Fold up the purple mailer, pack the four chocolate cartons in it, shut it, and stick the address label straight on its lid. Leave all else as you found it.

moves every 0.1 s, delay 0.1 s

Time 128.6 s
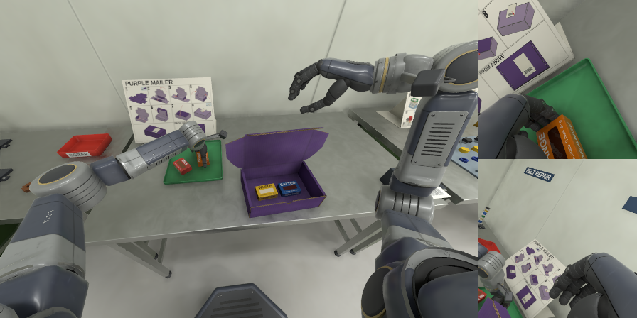C545 R537544343447581525437443552026t515526624i521568625m504568625r487569622l472571609e599590298 L460628381500600500527500404083t516502624i521404625m504404625r488402622l472412609e410574301 E494545

Lt499494500i500506500m500505500r500504500l501507500
Lm500505500r500504500l501505502
Lt500496500i500505500m500505500r500504500l500504500
Lt500501500i500501500m500505500r500504500l499503499
Lt500496500i500502500m500501500r500508500l500501500
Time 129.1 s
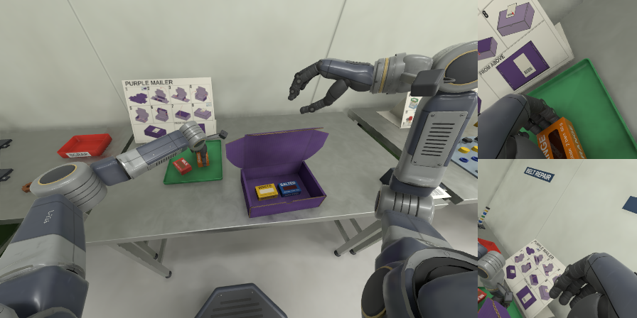C545 R537545343447581525437443552026t515526624i521568625m504568625r487569622l472571609e599590298 L460628381500600500527500404073t515498624i521410625m504410625r488408622l473414610e410574301 E494545

Lt501491500i500504500
Lt501485501i500506501m500501500r500501500l500496499
hold
Lt499486500i500507500m500503500l500501500
Li500508500m500504500
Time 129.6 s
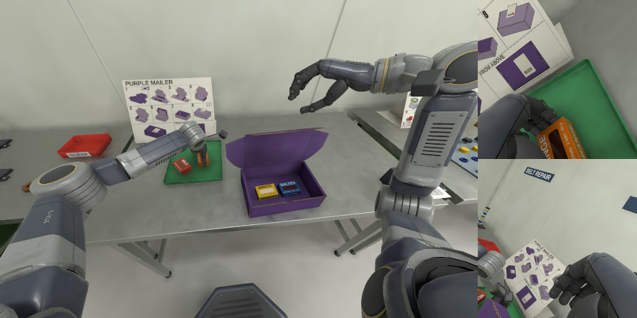C545 R537545343447581525437443552026t515526624i521568625m504568625r487569622l472571609e599590298 L460628381500600500527500404071t516496625i521410626m504410625r488410622l473413609e410574301 E494545

hold
hold
Lt499487500
hold
hold
L499499499
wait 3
L499483499
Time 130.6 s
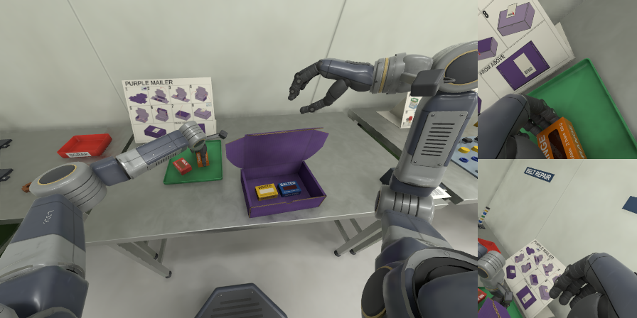C545 R537545343447581525437443552026t515526624i521568625m504568625r487569622l472571609e599590298 L460628381500600500527500404071t515496624i521411625m504410626r488410622l473414610e410574300 E494545

L501468496
L508464485500500499500e495483499
L516466471499501497500e494485498
L519468457498501496500e492488496
L521471447497500496500e491489495
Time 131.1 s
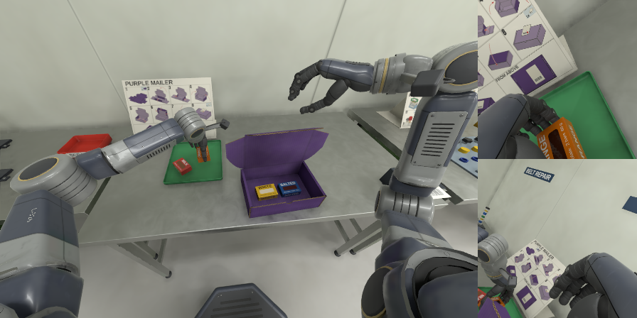C545 R537545343447581525437443552026t515526624i521568625m504568625r487569622l472571609e599590298 L465612372503600499527499404071t515496624i521411625m504410626r488410622l473414610e407568300 E494545

L523475441497500496500e493491496
L526480439498500496500e498493499
L533487442498500496500e509495506
L543493447498501497500e524496515
L554500459499502499500e541497523
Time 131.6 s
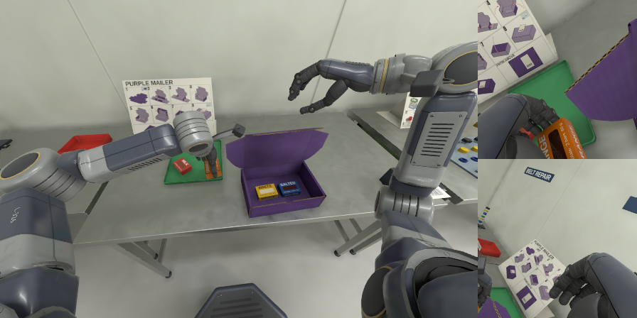C545 R537545343447581525437443552026t515526624i521568625m504568625r487569622l472571609e599590298 L481601341510599496526494404071t515496624i521411625m504410626r488410622l473414610e406563299 E494545

L562506472500502501500e556498526
L567510485501502502500e566500524
L568512495501503502500e569501517
L568513502501503503500e568500509
L566514507502503503500e567500502
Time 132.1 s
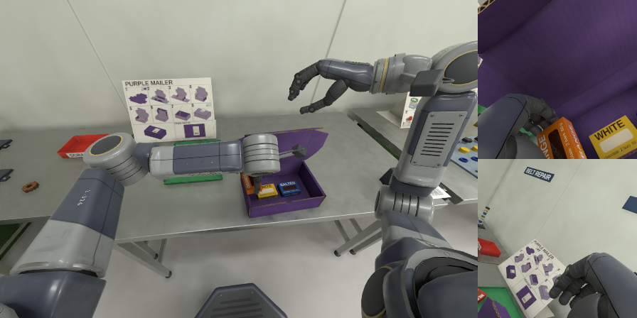C545 R537545343447581525437443552026t515526624i521568625m504568625r487569622l472571609e599590298 L516606331507600497522495403071t515496624i521411625m504410626r488410622l473414610e436562311 E494545

L561513510502503503500e561502496
L553513513502502503500e555503491
L545514513502502502500e547504489
L537515511501503501500e539506488
L521516507501502500500
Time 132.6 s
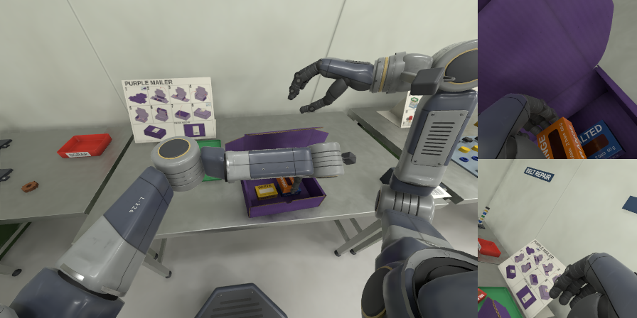C545 R537544343447581525437443552026t515526624i521568625m504568625r487569622l472571609e598590298 L546613337500600499518499402071t515496624i521411625m504410626r488410622l473414610e469562308 E494545

L506516503
L499515501
L498512500t500490500i499506500m500503500
L499507500t500497500i500502500m500501500r500501500
Lt500501500i500499500m500499500r500499500l500499500
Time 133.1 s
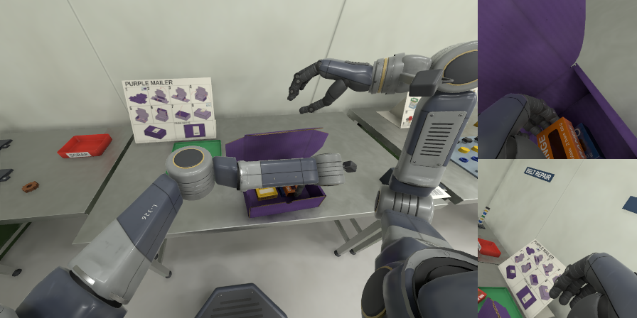C545 R537545343447581525437443552026t515526624i521568625m504568625r487569622l472571609e599590298 L549622339500600500516500401071t515496624i521411625m504410626r488410622l473414610e475567306 E494545

L499499499t500502500i500498500m500498500r500497500l500498500
Lt500503500i500496500m500496500r500496500l501499500
Lt500504500i500495500m500495500r500495500l501498500
Lt500505500i500494500m500494500r500495500l500490497
Lr500496500l499490496
Ll499492497
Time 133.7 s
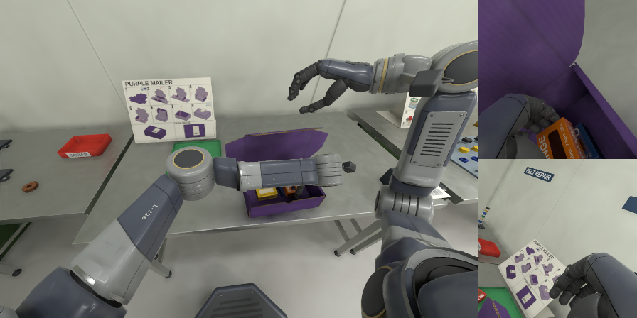C545 R537545343447581525437443552026t515526624i521568625m504568625r487569622l472571609e598590298 L549622339500600500516500401082t514502624i521405625m504404626r488404622l473410609e475568306 E494545

Li500499500
hold
hold
L497483498500502500500i500501500
L492469496500505500500t501497500i500503500m500503500r500503500l500502501
